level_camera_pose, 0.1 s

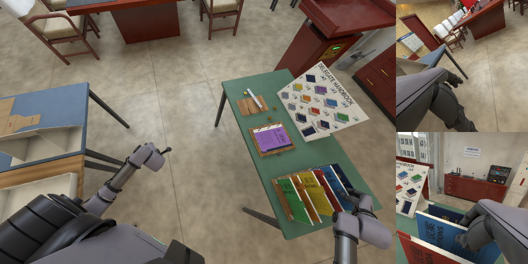R 697 720 -7, 1 88 48, 96 -14 24, 1, tips 14 37 124, 21 53 125, 5 52 125, -11 51 122, -29 51 110. L -249 803 206, 4 100 5, 72 1 -69, 96, tips 15 12 123, 26 -105 124, 5 -106 125, -16 -106 122, -40 -102 103. Base. Camera 878, 0 92 39, 100 0 0
R674680248501588548596486524001t500500500i500500500m500500500r500500500l500500500 L438701302504600505572501431096t500500500i500500500m500500500r500500500l500500500 B500500500

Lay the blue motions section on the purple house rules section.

R673670254494586550597493524000t506541476i498480489m500488493r501491496l500496499
